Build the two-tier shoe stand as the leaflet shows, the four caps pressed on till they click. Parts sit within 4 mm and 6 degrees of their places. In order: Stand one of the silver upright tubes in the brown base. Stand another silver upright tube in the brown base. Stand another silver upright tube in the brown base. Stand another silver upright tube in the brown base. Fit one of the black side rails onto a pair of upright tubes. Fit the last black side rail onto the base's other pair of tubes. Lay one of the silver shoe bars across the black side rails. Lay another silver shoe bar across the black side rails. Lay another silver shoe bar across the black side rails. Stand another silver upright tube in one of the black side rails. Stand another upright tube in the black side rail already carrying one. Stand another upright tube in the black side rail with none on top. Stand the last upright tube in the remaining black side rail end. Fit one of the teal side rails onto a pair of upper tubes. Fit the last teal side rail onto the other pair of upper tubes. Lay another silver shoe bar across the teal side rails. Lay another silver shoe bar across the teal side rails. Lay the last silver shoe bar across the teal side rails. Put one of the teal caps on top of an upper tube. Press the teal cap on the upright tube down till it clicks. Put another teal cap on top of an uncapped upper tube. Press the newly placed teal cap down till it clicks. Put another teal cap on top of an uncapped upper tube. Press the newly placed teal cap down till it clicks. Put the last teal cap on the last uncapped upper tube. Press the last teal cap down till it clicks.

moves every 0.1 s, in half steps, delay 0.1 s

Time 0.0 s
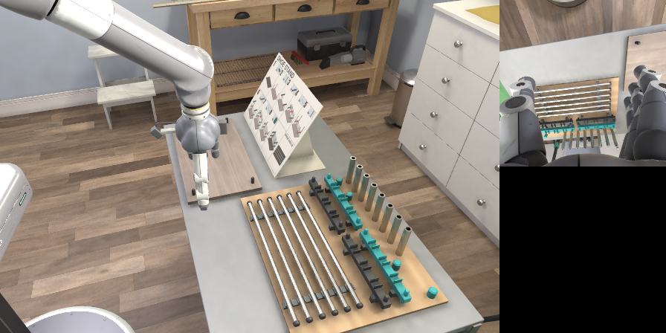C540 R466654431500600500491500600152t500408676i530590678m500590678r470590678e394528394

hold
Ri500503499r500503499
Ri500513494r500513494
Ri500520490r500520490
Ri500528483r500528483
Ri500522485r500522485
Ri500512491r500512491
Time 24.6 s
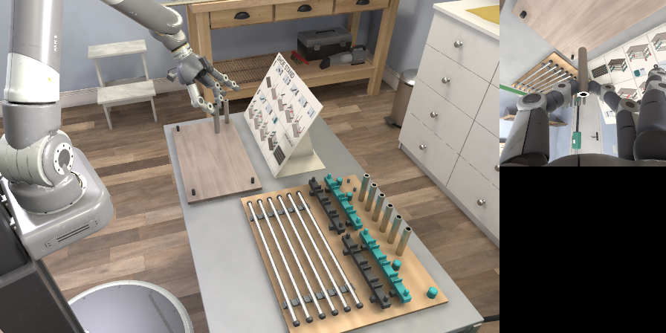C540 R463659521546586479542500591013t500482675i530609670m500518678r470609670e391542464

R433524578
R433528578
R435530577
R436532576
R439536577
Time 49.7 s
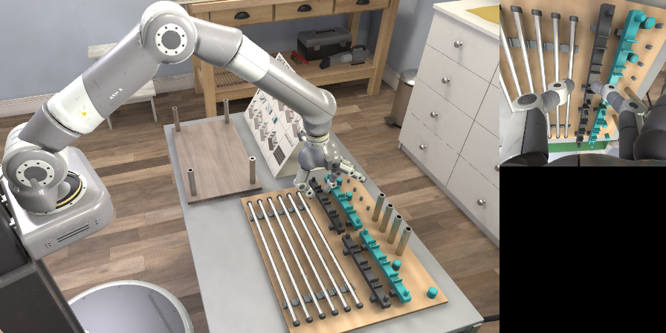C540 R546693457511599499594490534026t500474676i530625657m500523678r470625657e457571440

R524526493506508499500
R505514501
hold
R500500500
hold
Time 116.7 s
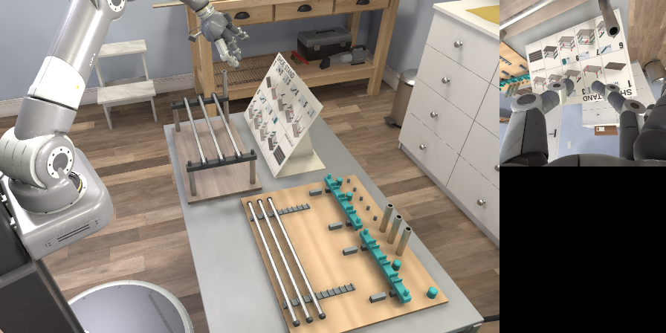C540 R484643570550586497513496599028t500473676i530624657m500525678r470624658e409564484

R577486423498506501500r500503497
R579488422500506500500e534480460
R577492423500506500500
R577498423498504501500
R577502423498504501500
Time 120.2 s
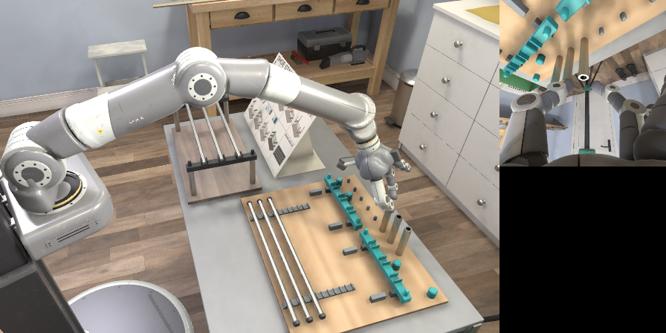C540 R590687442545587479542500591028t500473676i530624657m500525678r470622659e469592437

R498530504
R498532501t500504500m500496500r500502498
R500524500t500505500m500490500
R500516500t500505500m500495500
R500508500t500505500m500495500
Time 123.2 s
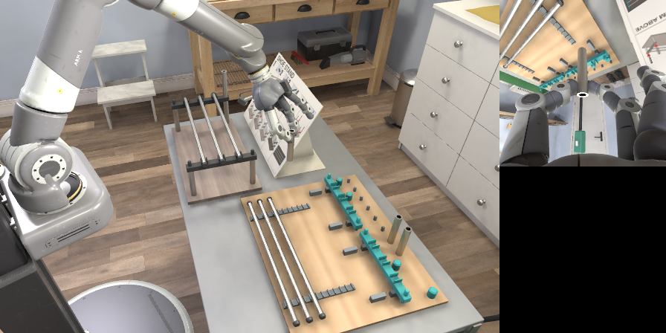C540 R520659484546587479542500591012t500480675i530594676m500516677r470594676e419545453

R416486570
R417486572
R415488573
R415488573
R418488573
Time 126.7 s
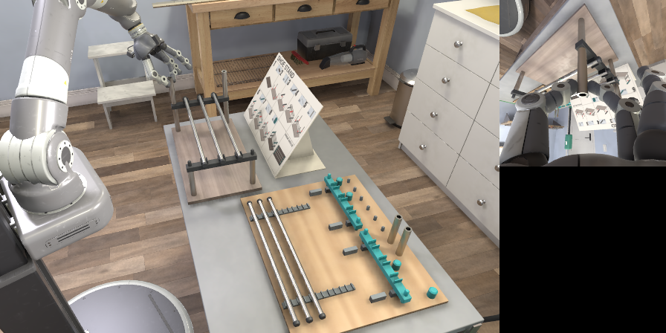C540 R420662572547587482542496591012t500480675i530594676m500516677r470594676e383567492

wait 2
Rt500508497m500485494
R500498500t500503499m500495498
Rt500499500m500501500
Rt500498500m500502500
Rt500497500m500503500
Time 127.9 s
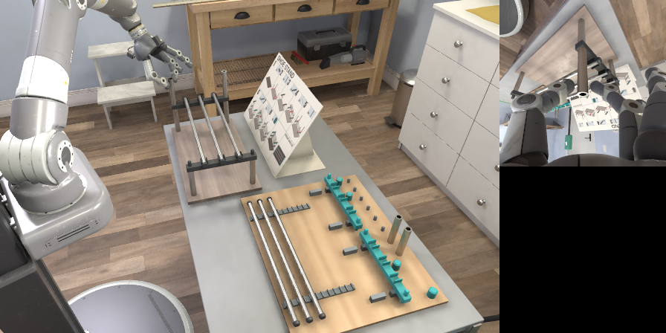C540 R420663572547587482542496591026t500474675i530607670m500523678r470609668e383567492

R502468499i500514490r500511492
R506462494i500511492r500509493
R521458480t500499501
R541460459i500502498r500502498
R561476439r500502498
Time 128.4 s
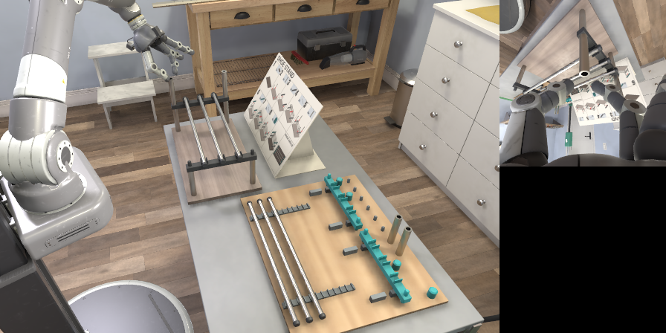C540 R423653569547587482542496591028t500473676i530623658m500525678r470623659e383563489

R575492426i500502498
R577504423i500503497r500503497
R577508423
R577510423498500501500
R579512422
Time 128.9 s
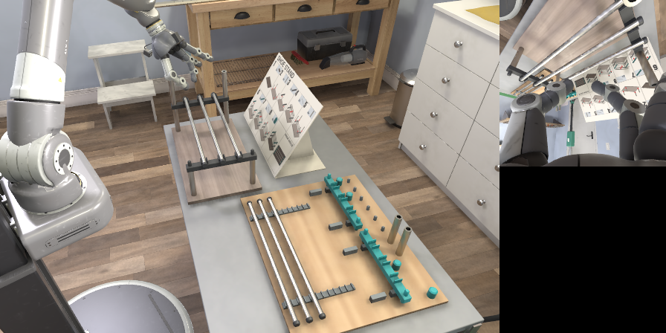C540 R444652549547587482542496591029t500472676i530622659m500525678r470622659e390550476

R580514423r500504496
R578516424
R578516424
R577516423
R577516423
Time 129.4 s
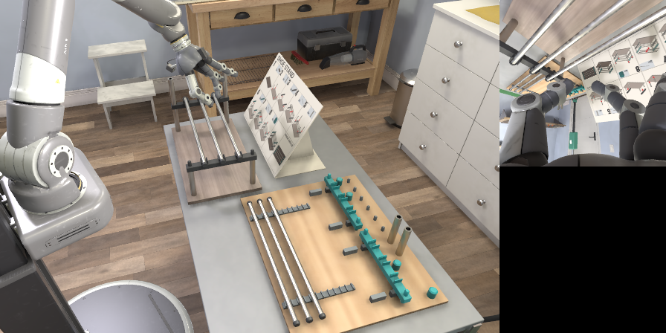C540 R466657528546587482542497591029t500472676i530622659m500525678r470622659e397545466

R578514424498502501500
R579514426
R581516425
R578516424
R579516426
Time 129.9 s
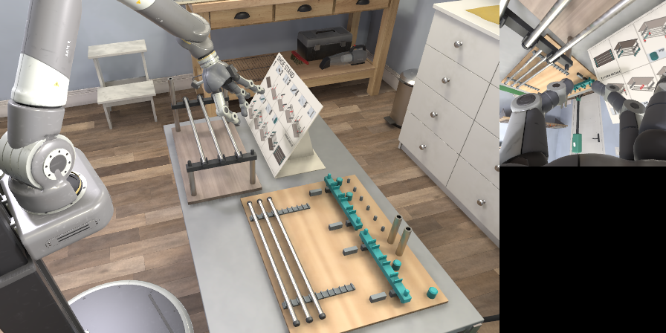C540 R488661508545587481542498591029t500472676i530622659m500525678r470622659e405543460

R579516426
R579516426
R582516427
R583514428
R583514428
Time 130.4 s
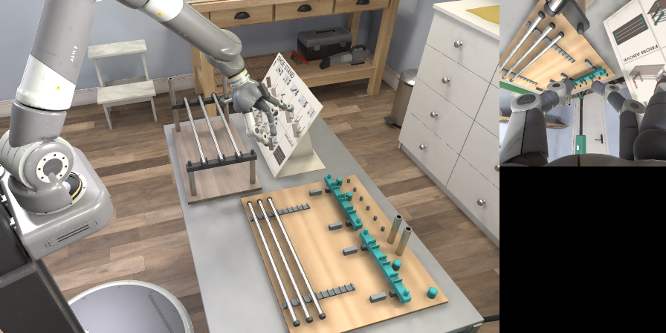C540 R510666488545587481542498590029t500472676i530622659m500525678r470622659e415544456

R581516430499498498500
R584516430
R585516432500500500500
R586516434
R586516434500500500500
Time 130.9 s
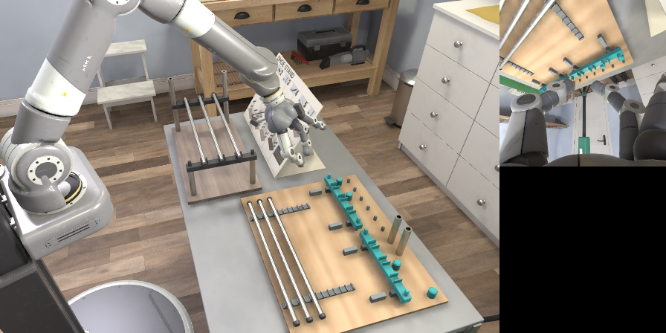C540 R534670469545587480542499591029t500472676i530622659m500525678r470622659e429549451

R586516434
R588516437
R589516439499500498500
R590516440
R590516440
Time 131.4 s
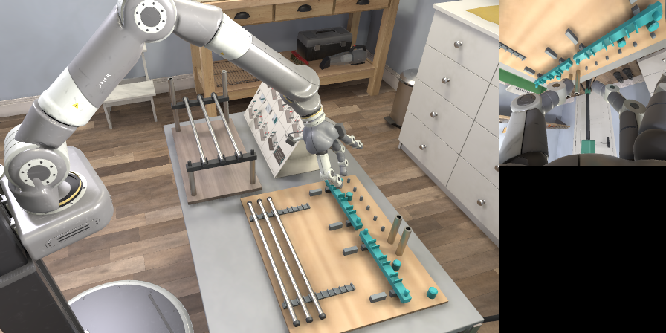C540 R558675452545587479543500590029t500472676i530622659m500525678r470622659e446560444

R591518442
R591522445
R592524447
R586528450499498498500
R577532458
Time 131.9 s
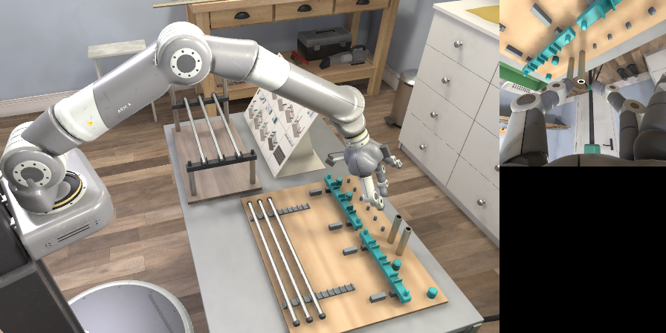C540 R584681436545587479543500591029t500472676i530622659m500525678r470622659e463578435

R552530473
R528524488
R509512499
hold
R498498501500500500500
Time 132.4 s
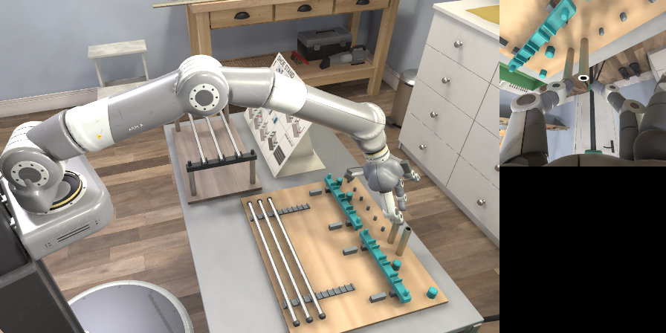C540 R594687431545587479542500591029t500472676i530622659m500525678r470622659e471593431

R500498500
hold
hold
R498508504
R496518505499500498500
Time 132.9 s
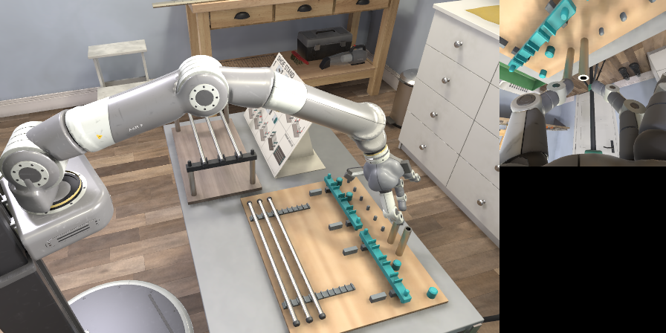C540 R594687431545587479542500591029t500472676i530622659m500525678r470622659e471593431

R498528504
R499530503t500505500i500502498m500496500r500503498
R500526500t500506500m500495500
R500518500
Rt500506500i500503497m500495500
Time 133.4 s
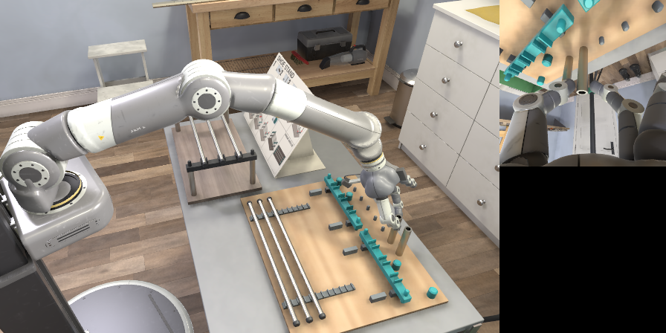C540 R593694432545587479542500591022t500476676i530621660m500521678r470624658e471596432

Rt500505500m500495500
Rt500502500m500499500
Rt500504498i500502498m500493497r500498502
R500490500t500509496i500499501m500486494r500493506
R500476500t500512495i500495504m500481492
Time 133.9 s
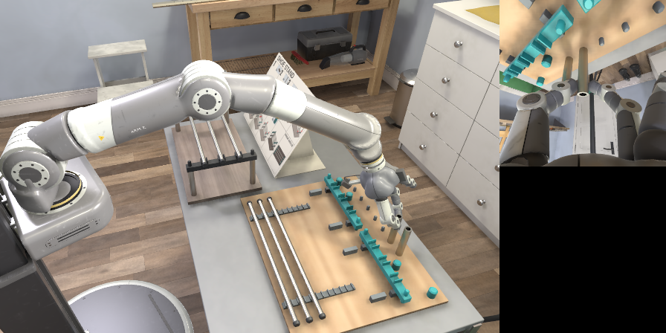C540 R593695432545587479542500591015t500480676i530620661m500518678r470624658e472597432

R500460500i500493506r500492506
R497450502t500512496i500492506m500482493r500492506
R479440512i500493505r500492506
R458432528t500511496r500492505e466424506
R434438542i500499501r500492505
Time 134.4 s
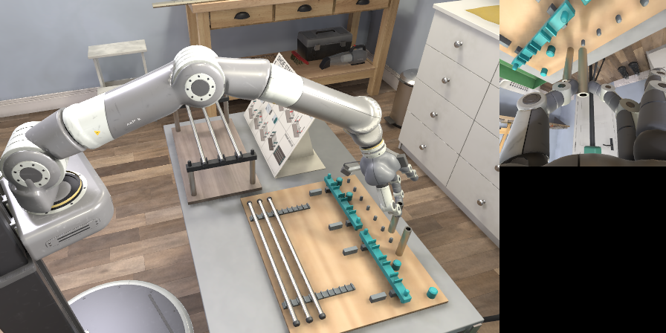C540 R590682434546586479542500591013t500482675i530608670m500518678r470612667e469589432

R419454552r500492505
R412468559i500501499r500492505
R409474558r500492505
R407476559
R408476561i500497502r500497501
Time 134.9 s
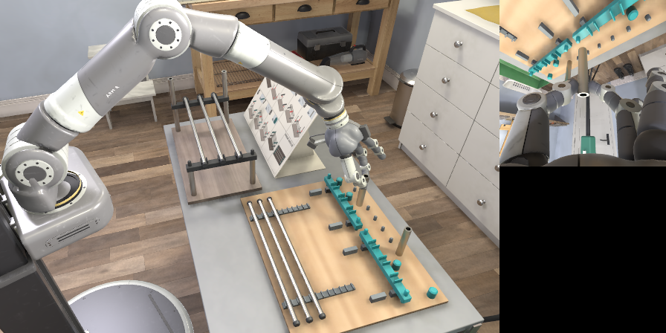C540 R567671448546586479542500591013t500482675i530607671m500518678r470600675e453566439

R408476561
R409478558
R408478561r500497501
R408476561
R408476561
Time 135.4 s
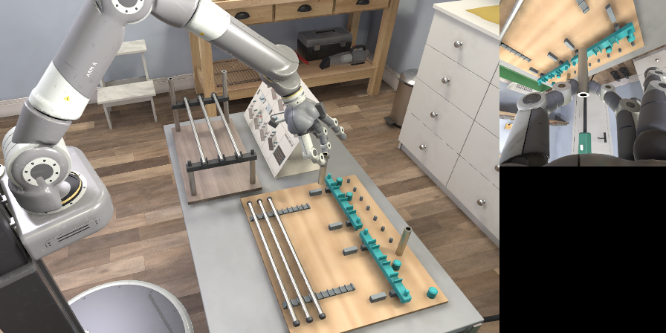C540 R542664464546586479542500591013t500482675i530604672m500518678r470596676e435552446

R410476560
R411478561
R410478560
R408476561
R410476560501500502500
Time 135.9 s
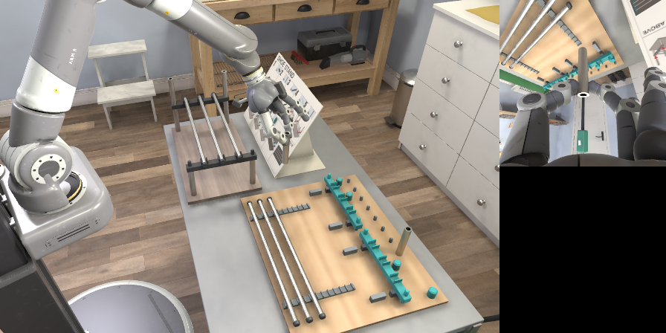C540 R517658480546586479542500591013t500482675i530604673m500518678r470595676e418543449

R414480559
R420484553
R441492541
R463498525
R485500509
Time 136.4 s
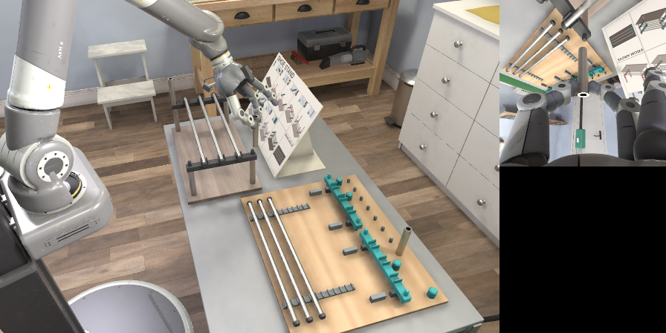C540 R496653493546587480542499591013t500482675i530604673m500518678r470595676e407538449

R497500502
hold
hold
hold
R497506499502500499500
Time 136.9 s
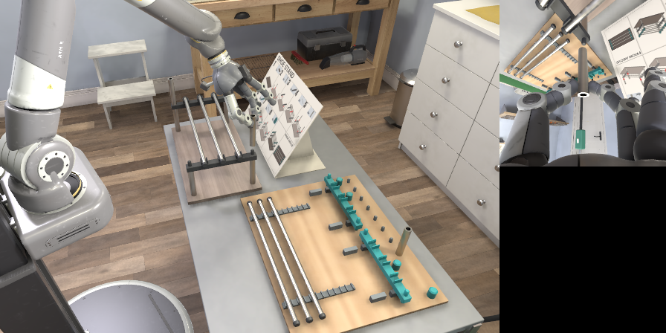C540 R495654494545587479542500591013t500482675i530604673m500518678r470595676e406538449

R496514500505500497500
R497520499
R499524498
R500528500
R500528500
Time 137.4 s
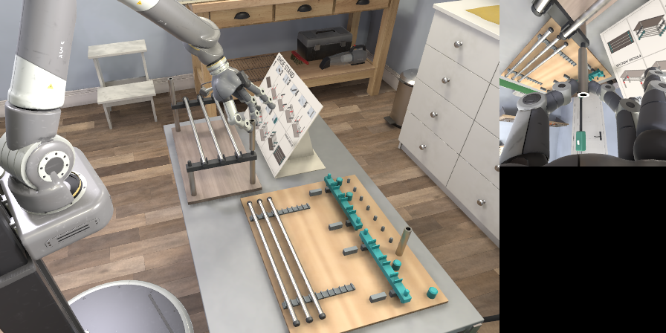C540 R494659494546587481542497591013t500482675i530604673m500518678r470595676e407539450

R500524500
R500516500
R500508500
hold
hold
R500500500t500505498m500490497
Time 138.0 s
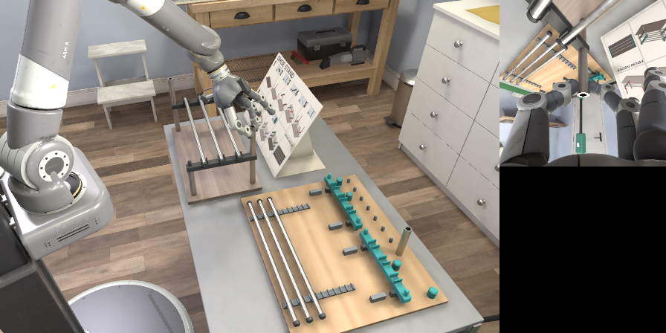C540 R494663494547587481542497591013t500482675i530604673m500518678r470595676e408540453

Rt500499500m500499500
Rt500498500m500501500
R500500500t500497500m500503500
Rt500497500m500504500
R500498500t500494500i500506496m500505500r500509496
R500490500t500495500i500510493r500519490
R500480500t500496500i500514489r500523486
R500468500i500514489r500518487
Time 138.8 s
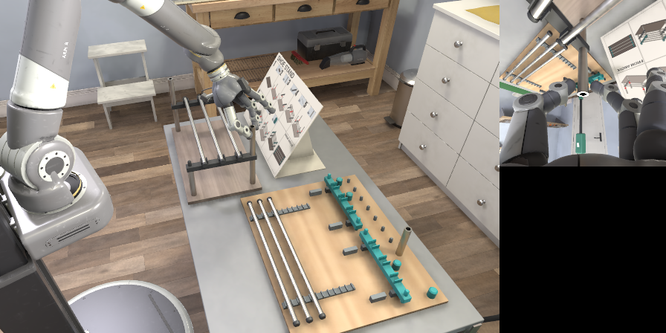C540 R494662494547587481542497591025t500475676i530609670m500524678r470603673e408540452

R503464498i500511491m500501500
R521472485r500507494
R543486467i500503497r500505496
R568502450
R581514441i500501499
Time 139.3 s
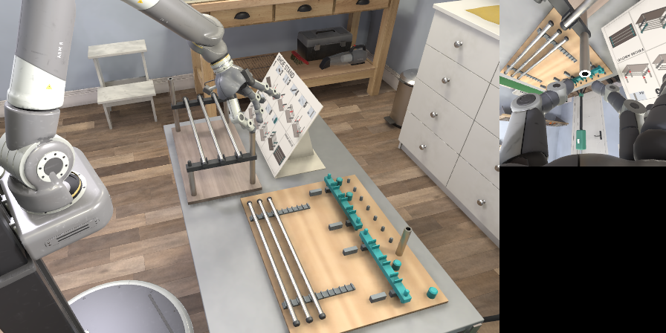C540 R499655491547587481542497591028t500473676i530623658m500525678r470623658e408538448

R587520435
R589522434500500500500
R587522435
R587524435500500500500
R587524435
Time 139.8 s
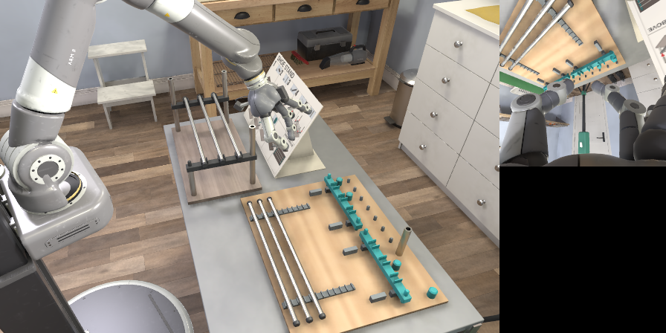C540 R523660474546587481542498591028t500473676i530624657m500525678r470624657e421543448

R587524435
R587522435
R587522435499500498500
R585524436
R585524436
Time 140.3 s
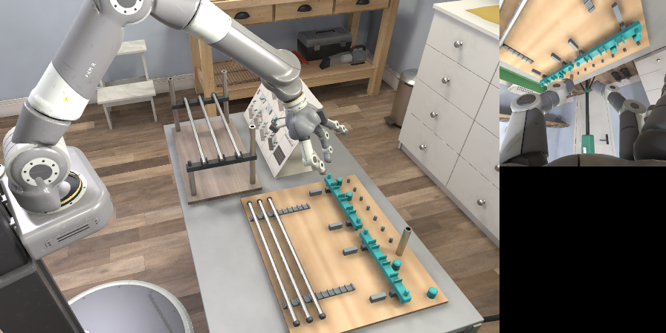C540 R547667456545587480543499590028t500473676i530624657m500525678r470624657e437552444

R587524435
R587524435500498500500
R586524438
R585524436499500498500
R585526436
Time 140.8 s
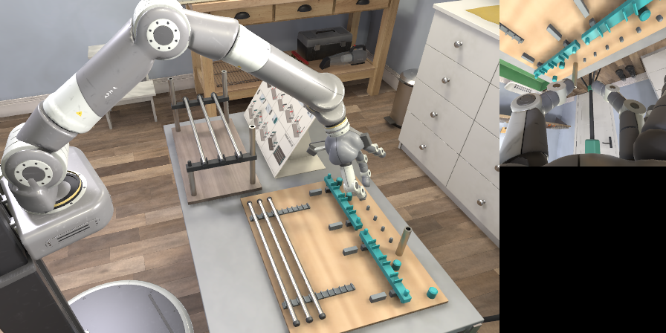C540 R571674439545587480542499591028t500473676i530624657m500525678r470624657e455566435

R585528439
R580534442
R570540450
R547538469
R524530485
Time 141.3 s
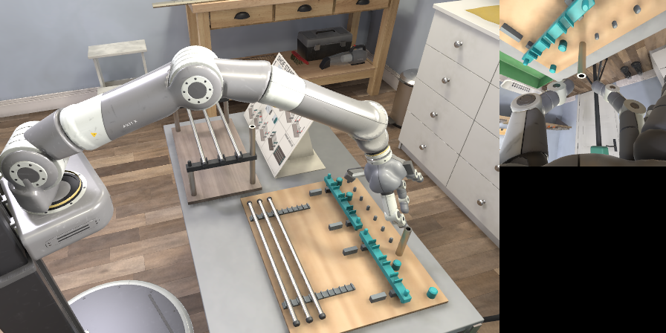C540 R593683423544587479542500591028t500473676i530624657m500525678r470624657e470589426

R507514496499500498500
hold
R501500502
hold
hold
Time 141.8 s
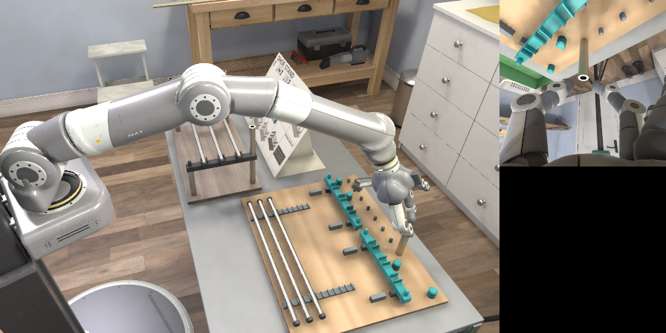C540 R596687421545587479542500591028t500473676i530624657m500525678r470624657e472595425

R498508504
R498518504500498500500
R497528502
R500532500t500504500m500496500
R500526500t500505500m500495500
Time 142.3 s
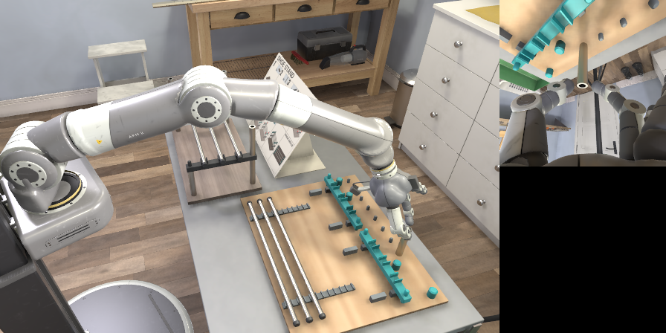C540 R596691421545587480542500591028t500473676i530624657m500525678r470624657e473596425

R498518501m500495500
Rt500505500m500495500
Rt500505500m500495500
Rm500495500
R500498500t500503498i500498502m500493497r500498501
